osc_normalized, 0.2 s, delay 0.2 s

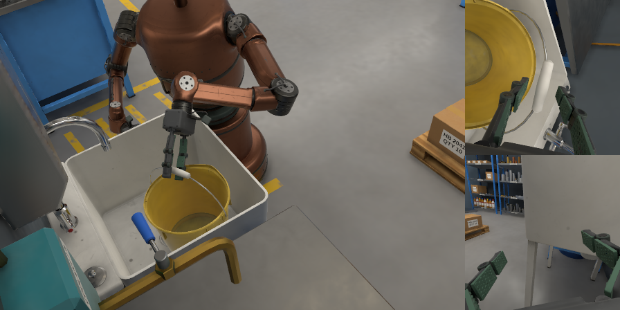R 450 -96 593, 46 89 -7, 85 -41 35, 138. L 846 187 939, 80 1 -59, 58 -18 79, 58. Camera 1651 675 1918, -66 -24 -72, -23 97 -11

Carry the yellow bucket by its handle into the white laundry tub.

[0.000, 0.000, 0.000, 0.000, 0.000, 0.000, -1.00, -0.165, 0.001, 0.165, 0.000, 0.000, 0.000, 0.16]
